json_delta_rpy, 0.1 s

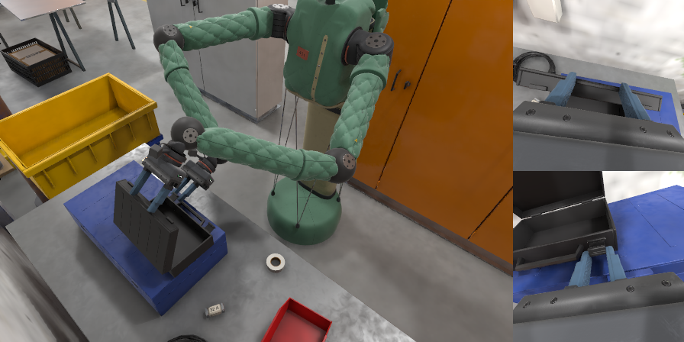R 969 41 159, 95 -2 -31, -2 -100 0, 26. L 1113 126 344, 82 -3 -57, -3 -100 0, 72. Camera 1326 708 1021, -52 -46 -72, -66 75 0

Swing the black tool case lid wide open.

{"right": {"position": {"x": 0.0, "y": -0.8, "z": 0.1}, "grip": 0.18}, "left": {"position": {"x": 22.6, "y": -1.1, "z": -0.7}, "rotation": {"roll": -0.1, "pitch": -0.5, "yaw": 0.1}, "grip": 0.57}}
